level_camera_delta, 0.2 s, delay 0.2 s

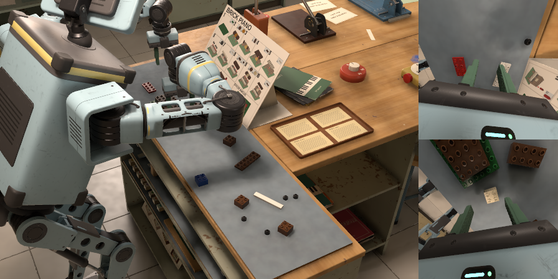R -99 1115 1542, 1 100 0, 97 -1 25, 67. L -176 1105 1846, 0 100 0, 96 0 27, 39. Base. Camera 1993, 0 63 78, 100 0 0

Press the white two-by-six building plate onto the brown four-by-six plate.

R547500413499527501500 L563521462500500500500
